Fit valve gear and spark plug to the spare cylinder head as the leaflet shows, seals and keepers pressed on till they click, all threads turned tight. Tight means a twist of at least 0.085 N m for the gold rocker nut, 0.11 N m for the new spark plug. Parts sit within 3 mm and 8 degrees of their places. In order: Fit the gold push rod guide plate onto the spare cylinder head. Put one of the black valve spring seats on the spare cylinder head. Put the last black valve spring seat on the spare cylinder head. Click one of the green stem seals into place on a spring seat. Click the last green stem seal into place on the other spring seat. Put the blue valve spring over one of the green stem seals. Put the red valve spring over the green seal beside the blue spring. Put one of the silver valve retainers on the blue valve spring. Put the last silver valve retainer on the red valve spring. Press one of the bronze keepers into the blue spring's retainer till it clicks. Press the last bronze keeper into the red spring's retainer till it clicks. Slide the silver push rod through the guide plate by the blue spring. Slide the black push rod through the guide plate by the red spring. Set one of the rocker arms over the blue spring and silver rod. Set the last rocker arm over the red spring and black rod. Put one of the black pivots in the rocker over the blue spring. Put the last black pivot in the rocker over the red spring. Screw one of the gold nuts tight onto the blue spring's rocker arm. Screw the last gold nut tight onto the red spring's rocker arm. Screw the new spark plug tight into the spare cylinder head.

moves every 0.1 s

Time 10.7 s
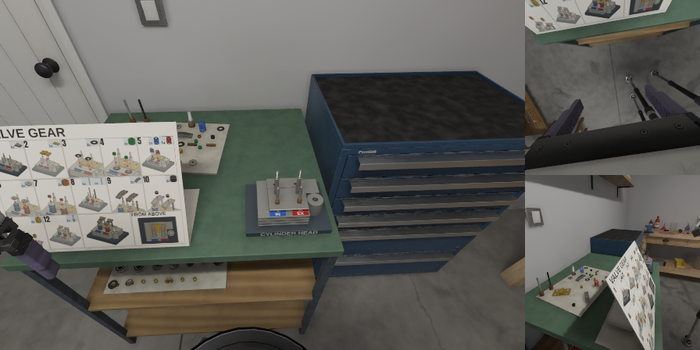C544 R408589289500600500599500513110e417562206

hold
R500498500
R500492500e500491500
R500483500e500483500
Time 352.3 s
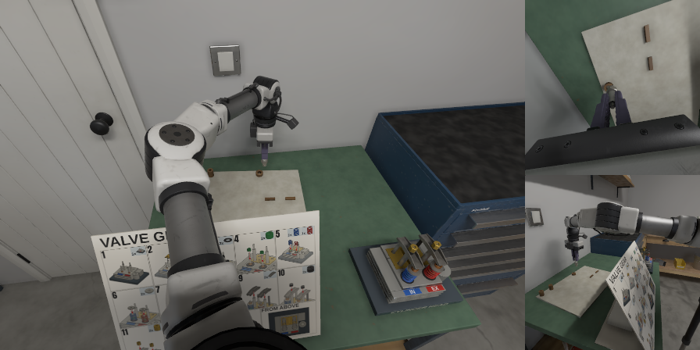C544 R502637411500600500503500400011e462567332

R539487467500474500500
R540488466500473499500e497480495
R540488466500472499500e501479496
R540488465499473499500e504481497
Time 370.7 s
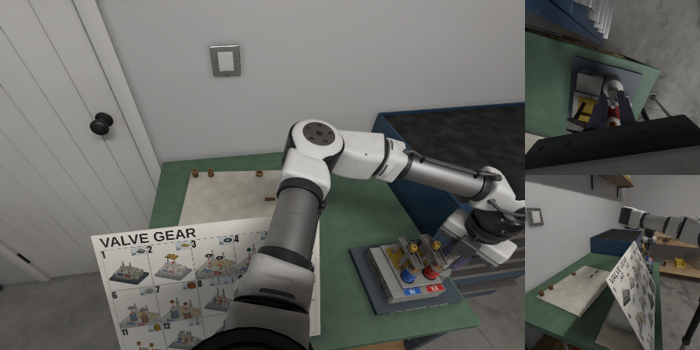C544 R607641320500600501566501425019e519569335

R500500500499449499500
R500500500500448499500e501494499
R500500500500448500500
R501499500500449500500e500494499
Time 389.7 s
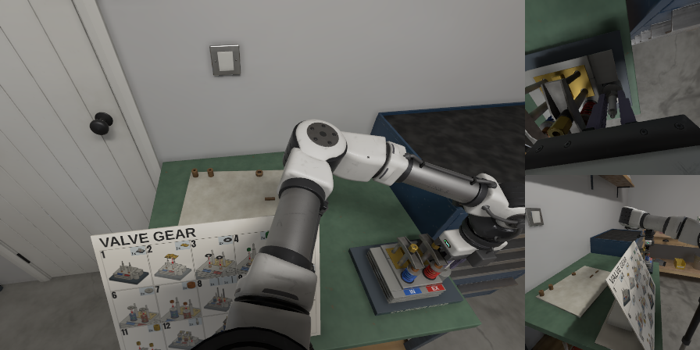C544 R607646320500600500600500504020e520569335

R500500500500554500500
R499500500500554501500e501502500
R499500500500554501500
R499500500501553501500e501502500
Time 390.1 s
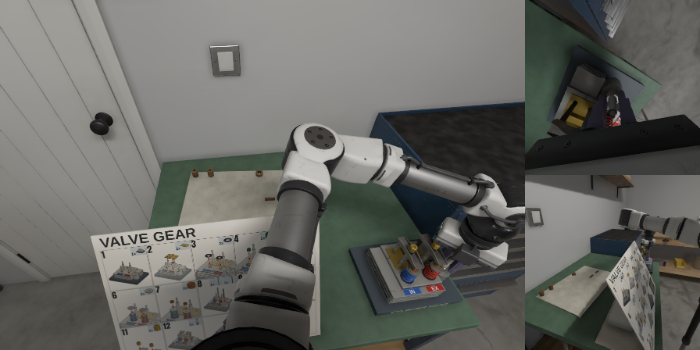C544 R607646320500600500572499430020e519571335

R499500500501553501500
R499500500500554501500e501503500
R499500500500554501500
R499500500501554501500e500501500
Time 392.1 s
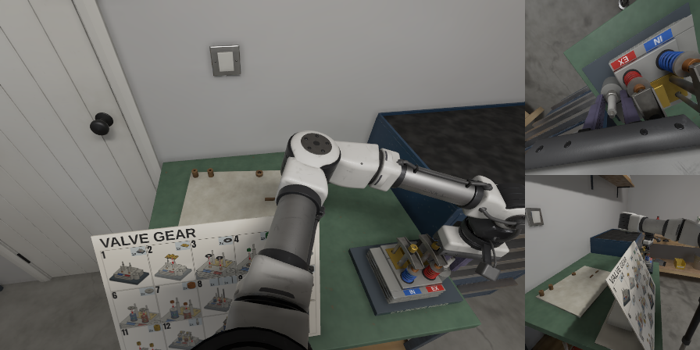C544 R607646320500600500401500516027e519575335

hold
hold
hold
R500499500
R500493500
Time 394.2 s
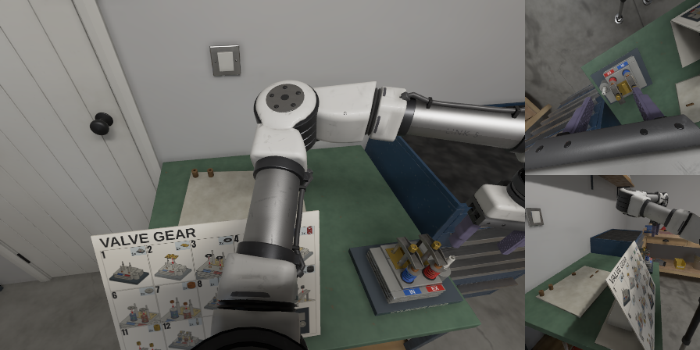C544 R594602309500600500401500516070e508552334

hold
hold
hold
hold
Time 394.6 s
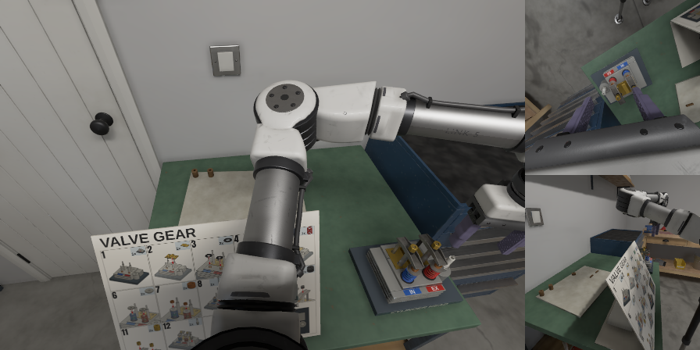C544 R594602309500600500401500516070e508552334

hold
hold
hold
hold
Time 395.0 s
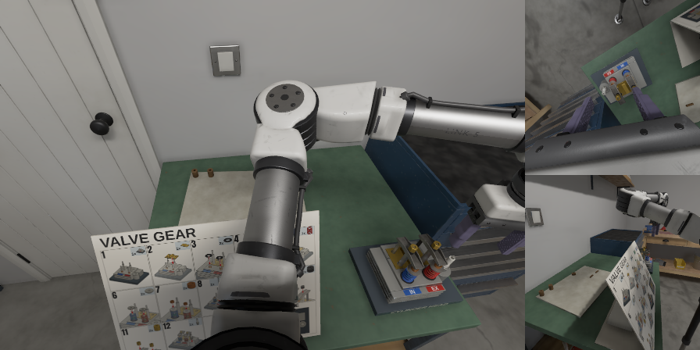C544 R594602309500600500401500516070e508552334

done
